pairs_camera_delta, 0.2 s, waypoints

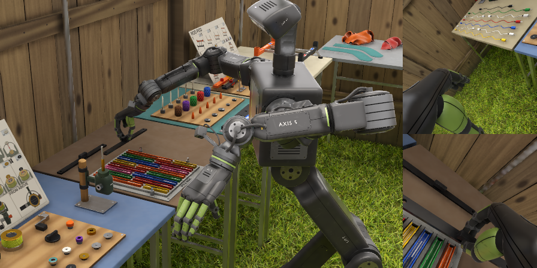R -285 11 2242, -1 92 39, -89 -19 41, 9, tips 15 35 124, 23 59 125, 6 60 125, -10 42 56, -22 41 51. L -9 198 1324, -2 92 39, 73 -25 64, 96, tips 15 12 123, 21 -106 124, 4 -106 125, -13 -107 122, -28 -104 102. Base. Camera 1753, 1 -92 -39

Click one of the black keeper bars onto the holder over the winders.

R: position x=+1 y=+42 z=-104 rotation rx=-0.5 ry=+0.9 rz=+0.8 grip=-9 thumb thumb_x=+2 thumb_y=+20 thumb_z=-8 index index_x=-1 index_y=-9 index_z=-3 middle middle_x=-1 middle_y=-11 middle_z=-5 ring ring_x=+0 ring_y=+0 ring_z=+0 little little_x=+0 little_y=+0 little_z=+0 | L: position x=+0 y=+0 z=+0 rotation rx=-0.1 ry=+0.1 rz=-0.1 | base forward=+0 left=+0 turn_left=+0.0
